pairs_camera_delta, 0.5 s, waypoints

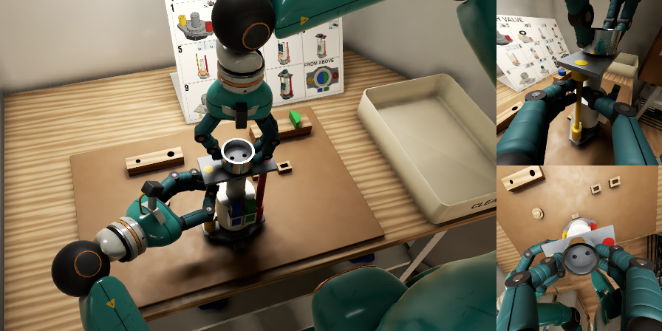R -18 -22 675, -5 61 79, 100 -3 9, 44, tips 0 -30 145, 12 31 146, -12 31 147. L -70 36 719, 64 -42 64, 74 55 -37, 2, tips 0 10 145, 12 -9 147, -12 -10 147. Base. Camera 770, 6 -61 -79

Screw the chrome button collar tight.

R: position x=+1 y=+0 z=+1 rotation rx=-3.3 ry=+38.0 rz=+48.4 grip=-14 thumb thumb_x=+0 thumb_y=+11 thumb_z=-2 index index_x=+0 index_y=-9 index_z=-2 middle middle_x=+0 middle_y=-9 middle_z=-1 | L: position x=+0 y=+0 z=+0 rotation rx=+0.7 ry=+0.0 rz=-0.6 grip=-2 thumb thumb_x=+0 thumb_y=-20 thumb_z=-10 index index_x=+0 index_y=+17 index_z=-8 middle middle_x=+0 middle_y=+17 middle_z=-7 | base forward=+0 left=+0 turn_left=+0.0
